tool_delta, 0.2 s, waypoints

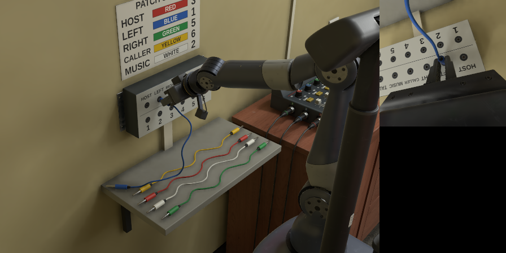R -66 704 1261, -56 64 52, -68 0 -73, 12. Camera 953, 0 53 85, 100 0 0

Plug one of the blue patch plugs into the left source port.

R490500512500499500488
